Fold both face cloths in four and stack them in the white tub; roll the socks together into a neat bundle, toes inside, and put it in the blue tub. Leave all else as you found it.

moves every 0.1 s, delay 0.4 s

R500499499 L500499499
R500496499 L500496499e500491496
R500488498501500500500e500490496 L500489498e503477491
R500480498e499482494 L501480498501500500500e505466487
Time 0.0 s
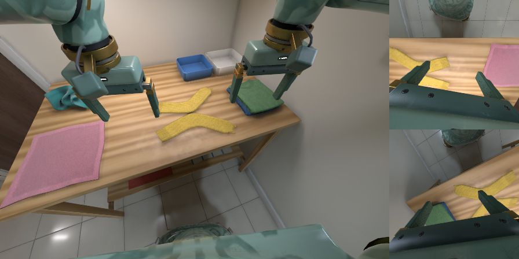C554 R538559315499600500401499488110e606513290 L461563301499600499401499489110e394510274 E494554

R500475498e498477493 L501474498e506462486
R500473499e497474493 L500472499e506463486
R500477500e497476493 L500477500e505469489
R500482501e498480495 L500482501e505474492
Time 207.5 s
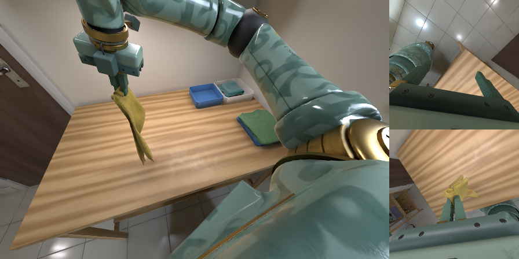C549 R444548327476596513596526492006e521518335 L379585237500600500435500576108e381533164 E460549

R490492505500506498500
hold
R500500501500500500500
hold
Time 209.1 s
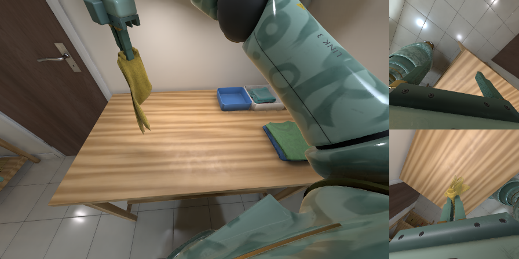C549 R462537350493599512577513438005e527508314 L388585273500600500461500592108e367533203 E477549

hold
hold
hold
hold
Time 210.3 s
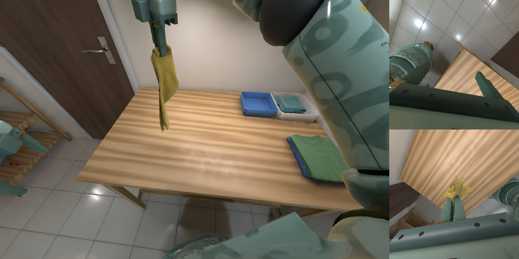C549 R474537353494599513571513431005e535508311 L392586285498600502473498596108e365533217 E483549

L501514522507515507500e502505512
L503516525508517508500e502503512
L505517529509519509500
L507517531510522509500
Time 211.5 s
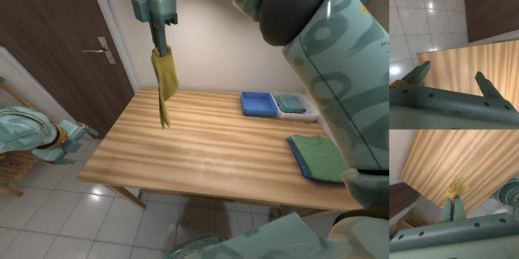C549 R474537353494599513571513431005e535508311 L400606318482588544555472578108e370545235 E483549

L542495528519530520500
L546491524521530521500
L549487520522529522500e511519511
L549483515523528523500e511519510
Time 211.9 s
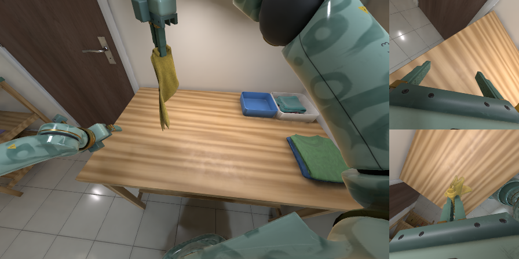C549 R474537353494599513571513431005e535508311 L413609333488571570590478538108e374553242 E483549

L548479510524528524500e510516508
L546476505526527526500e508512506
L541473501527525528500e506509503
L535472497528524530500e503506501
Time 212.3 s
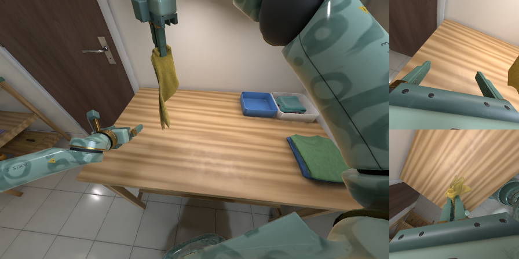C549 R474537353494599513571513431005e535508311 L433605343505545589600505492108e379560248 E483549

L529473494529522532500e500503499
L523475492530519534500e498501497
L519478490530517536500e497499496
L516483488529515537500e496498496
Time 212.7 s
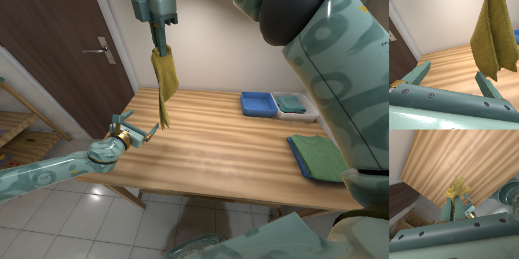C549 R474537353494599512571513431005e535508311 L452595345529517594579551466108e381564250 E483549

L513488488528514537500e496497495
L509494488527512536500e496497495
L507500489527511536500e496497495
L505504490525510535500e496497496
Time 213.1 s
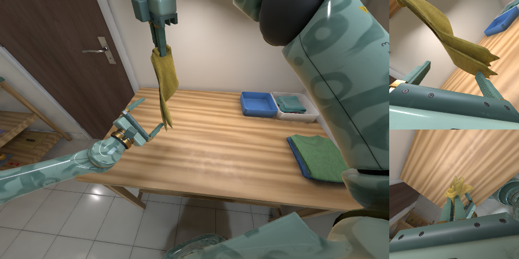C549 R474537353494599512571513431005e535508311 L461585342551499586532593482108e380563249 E483549

L502506492524508534500e496497496
L499509493522507533500e497497496
L497510495521506531500e497496497
L495510497519506529500e497496498
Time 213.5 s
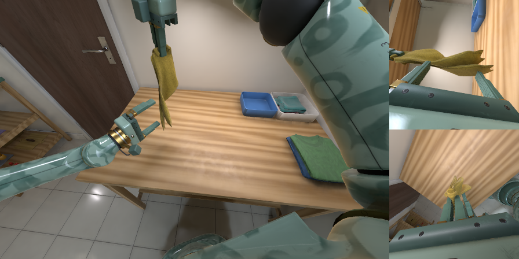C549 R474537353494599513571513431005e535508311 L465584337567499575478595521108e379562247 E483549

L493510499517505526500
L492509501516504524500
L492509501514503522500
L492508501512502519500
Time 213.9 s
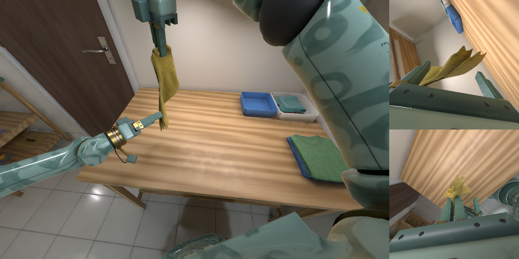C549 R474537353494599513571513431005e535508311 L464588335572510569442563552108e377561246 E483549

L492506501510502517500
L493505502508502514500
L494503502507501511500
L496502501505501508500
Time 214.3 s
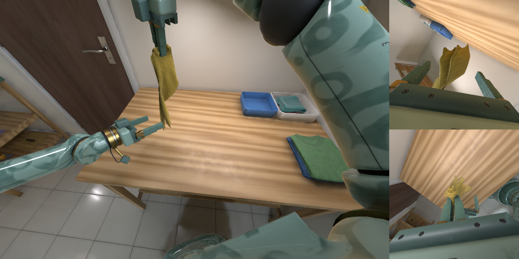C549 R474537353494599513571513431005e535508311 L460592335571519568430526566108e376559244 E483549

L497501500503500505500
hold
hold
L500499500
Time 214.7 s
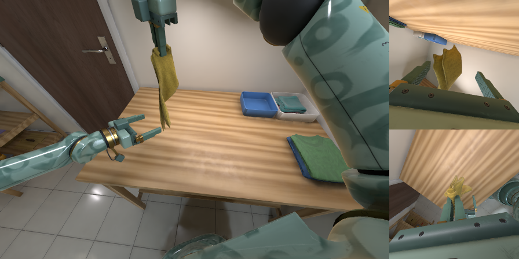C549 R474537353494599512571513431005e535508311 L457594336568525569428504570108e376559244 E483549

hold
hold
hold
hold
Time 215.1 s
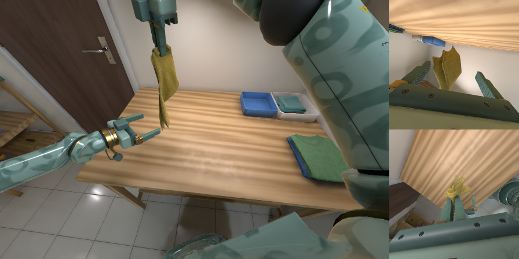C549 R474537353494599512571513431005e535508311 L457595336567526569428500570108e376560243 E483549

hold
hold
R503499498500514500500
R506499496500527500500
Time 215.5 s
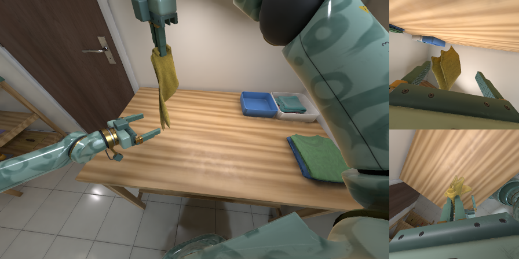C549 R474537353494599512571513431005e535508311 L457595336567526569428500570108e376560243 E483549

R508499495500533500500
R508499495500535500500
R507499494500535500500
R506499494500533499500
R503499492500527499500
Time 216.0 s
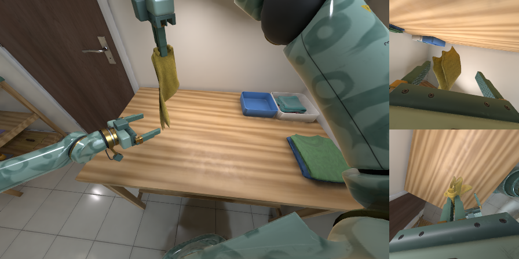C549 R476537352498599514545513412005e536507311 L457595336567526569428500570108e376560243 E483549

R498499490501520500500
R492499487501511500500
R488499485500505500500
R485499484
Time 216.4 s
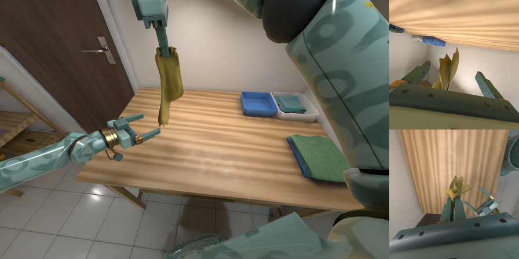C549 R478537350505599513500513401005e535507310 L457595336567526569428500570108e376560243 E483549

R485499484
R485499484
R487499485
R492500490
